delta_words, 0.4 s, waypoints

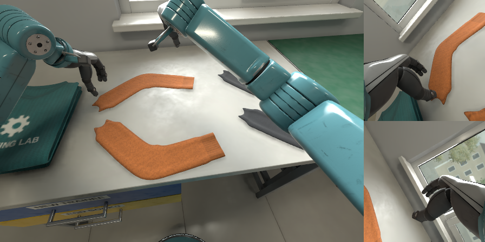R -32 219 539, 11 83 55, -40 -47 79, 58, tips 15 11 124, 21 83 126, 4 84 125. L -271 313 396, 0 100 -1, 0 -1 -100, 58, tips 15 -11 125, 21 -83 126, 4 -84 125. Base. Head 0 52. Camera 1192, 0 79 62, 100 0 0

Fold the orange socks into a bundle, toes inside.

R right 29 down 64 near 31 tipnear 21 cw 19 tipleft 13t500500500i500500500m500500500 L right 0t499500500i500500500m500500500 B500499500
